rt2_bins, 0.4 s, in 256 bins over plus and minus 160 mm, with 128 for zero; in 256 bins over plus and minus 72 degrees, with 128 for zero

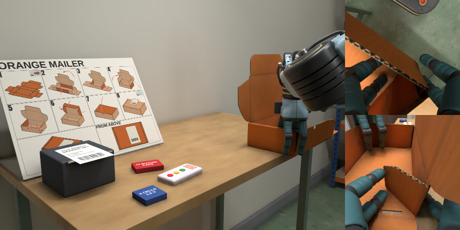R 444 -95 811, 9 95 -30, 100 -8 4, 47, tips 19 -32 131, 19 32 131, -19 31 131, -19 -32 131. L 364 94 804, 0 -1 -100, -48 88 -1, 47, tips 19 32 131, 19 -31 130, -19 -32 131, -19 32 131. Base. Camera 120 947 1057, 60 -78 -19, -79 -61 -1

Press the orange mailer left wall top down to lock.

0 128 128 128 128 128 128 181 127 128 128 128 128 128 128 128 128 128 128 128 127 128 179 127 127 133 147 128 128 128 128 128 128 128 128 128 128 128 128 128 128 128
